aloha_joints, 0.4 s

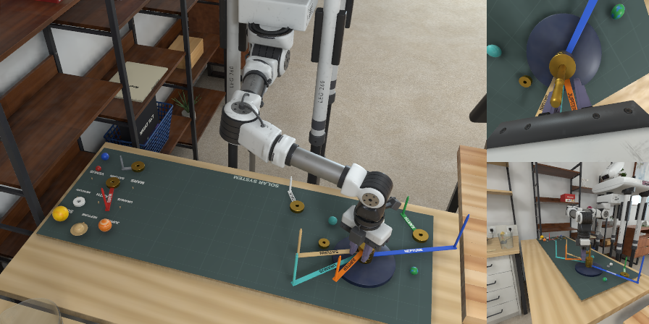R joints 3 94 -97 83 -85 84 -73, 702 360 80, 0 0 -100, 46 89 0, 24. Torso joints 642. Base. Camera 1542 305 1086, -72 -21 -66, -29 96 0
[0.056, 1.633, -1.691, 1.447, -1.491, 1.459, -1.281, 0.22, 0.642, 0.000, 0.000, 0.000]

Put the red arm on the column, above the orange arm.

[0.062, 1.702, -1.632, 1.448, -1.431, 1.526, -1.285, 0.22, 0.642, 0.000, 0.000, 0.000]
